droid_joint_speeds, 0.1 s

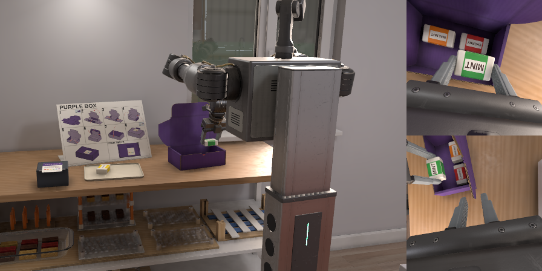R joints 99 6 -125 48 -40 50 -120, 689 -56 206, -5 51 -86, 100 9 -1, 26. L joints 95 5 -113 97 -70 -23 8, 566 59 118, 42 3 -91, 9 -100 0, 67. Torso joints 759. Base. Camera -1328 832 647, 90 -35 -24, -36 -93 3

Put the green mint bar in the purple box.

[0.01, 0.02, 0.02, 0.04, -0.01, -0.03, 0.00, 0.76, -0.36, -0.03, -0.17, -0.25, 0.28, -0.28, -0.22, 0.40, 0.002, 0.000, 0.000, 0.00]
